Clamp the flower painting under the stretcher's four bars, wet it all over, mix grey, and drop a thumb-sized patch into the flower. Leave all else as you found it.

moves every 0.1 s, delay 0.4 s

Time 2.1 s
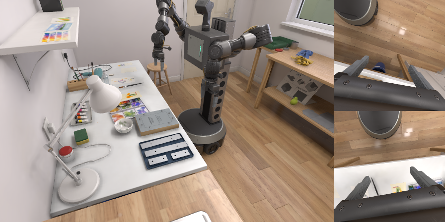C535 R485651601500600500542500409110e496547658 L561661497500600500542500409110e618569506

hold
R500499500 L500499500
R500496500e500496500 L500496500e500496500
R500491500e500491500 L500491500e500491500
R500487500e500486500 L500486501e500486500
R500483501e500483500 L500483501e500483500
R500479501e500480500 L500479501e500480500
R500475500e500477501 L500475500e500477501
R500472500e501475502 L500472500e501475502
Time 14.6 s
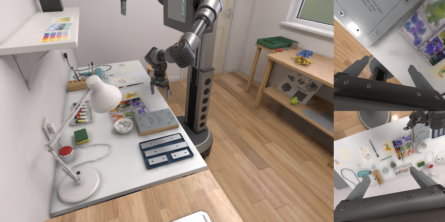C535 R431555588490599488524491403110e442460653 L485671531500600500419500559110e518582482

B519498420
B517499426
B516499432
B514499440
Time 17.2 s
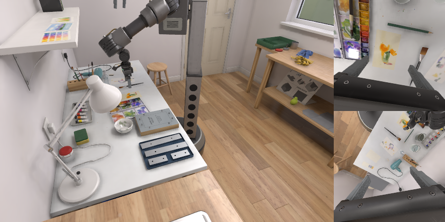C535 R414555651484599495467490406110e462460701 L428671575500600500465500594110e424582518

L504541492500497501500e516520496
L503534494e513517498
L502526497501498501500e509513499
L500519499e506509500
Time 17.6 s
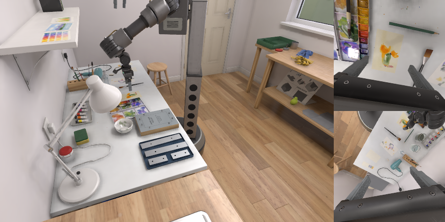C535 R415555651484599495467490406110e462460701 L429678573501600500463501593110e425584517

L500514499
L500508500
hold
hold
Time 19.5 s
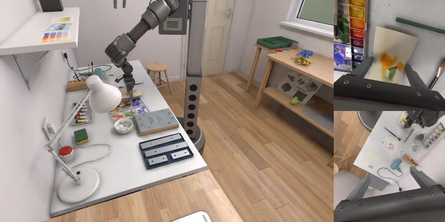C535 R414555651484599495467490406110e462460701 L430691571500600500460500592089e431591516

L533486450500501499500
L534492449500502500500
L534496449
L534498449500501500500
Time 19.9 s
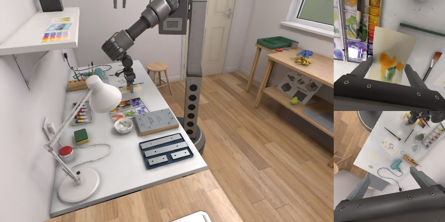C535 R414555652485599495467490406110e462460701 L434678565499600500461500592089e430585508

L533499450500501499500e545478453
L534500448500502499500e548474456
L534501449e550472460
L534501449500501500500e551470464
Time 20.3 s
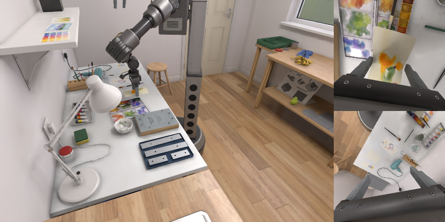C535 R414555651484599495467490406110e462460701 L447674545499600500463500593089e443579488

L534501449500501500500
L533501450
L533501449500502501500
L532500451
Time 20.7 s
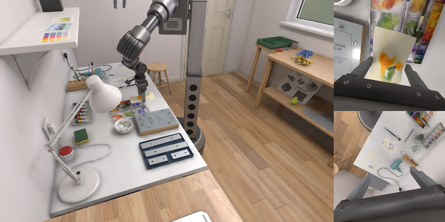C535 R414555651484599495467490406110e462460701 L460674525500600500464500593089e461570470

L531500452
L526499461500501500500
L519499472
L509499486
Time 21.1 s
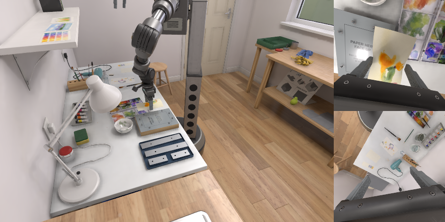C535 R415555651484599495467490406110e462460701 L473674505500600500466500594089e479558460

hold
hold
hold
hold
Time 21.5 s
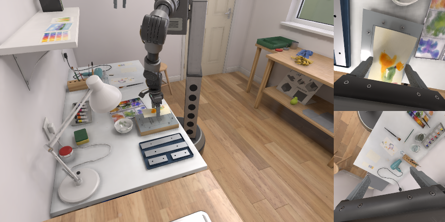C535 R415555651484599495467490406110e462460701 L483674489500600500467500595089e488548457

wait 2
L498512499
L497523498500499500500
L497526498
L498520499
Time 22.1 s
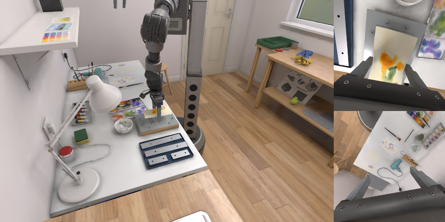C535 R415555651484599495467490406110e462460701 L484674488500600500467500595089e488548457

L500514500
L500511501
L500506500500500500500
hold
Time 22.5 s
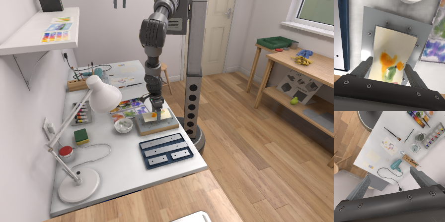C535 R414555651484599495467490406110e462460701 L483681487500600500466500594089e485554458

hold
L500500500500500500522
hold
hold
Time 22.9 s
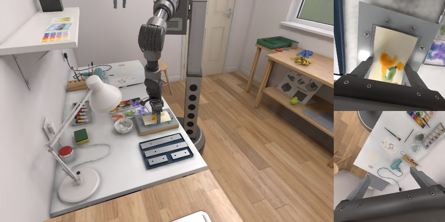C535 R415555651484599495467490406110e462460701 L483685487500600500466500594089e484558459

hold
hold
hold
L500498500
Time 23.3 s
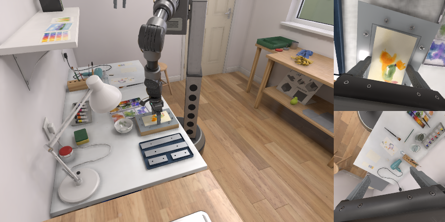C535 R414555651484599495467490406110e462460701 L483685487500600500466500594104e484558459

L500486500
L500474498
L503470487
L506474474
L509481460500499500500
L510487450
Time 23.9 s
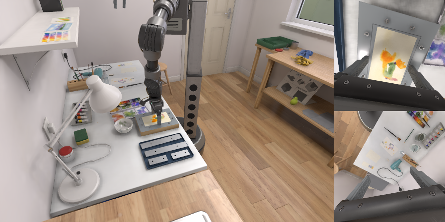C535 R414555651484599496467490406110e462460701 L483684487500600500466500594110e484556459

L511490445500499500500
L511493444500499500500
L512499445500498500500
L511506450
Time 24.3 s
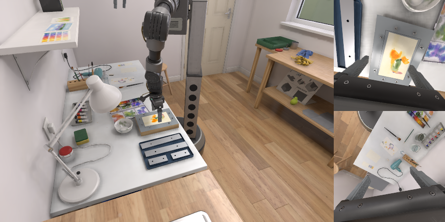C535 R415555651484599495467490406110e462460701 L485673478500600500466500594110e490544456

L509511460
L505513473
L502510487
L501504496
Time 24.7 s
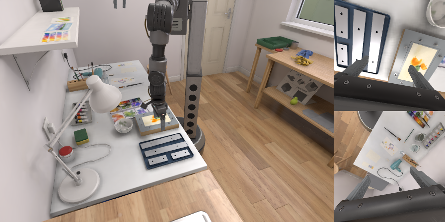C535 R415555651484599495467490406110e462460701 L489671456500600500464500593110e493538456

hold
hold
hold
hold
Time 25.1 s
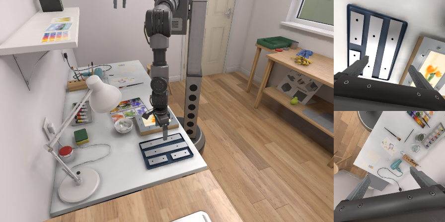C535 R414555651484599496467490406110e462460701 L491675444500600501464499593110e492543456

hold
L500515499500500500460
L500529499500500500460
L500535501500500500460
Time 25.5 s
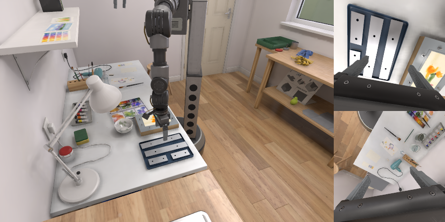C535 R415555651484599495467490406110e462460701 L492675444500600500464500593110e492543456

L500529499500500500460e489531507
L500522500500500500466
L499515500
L501508501
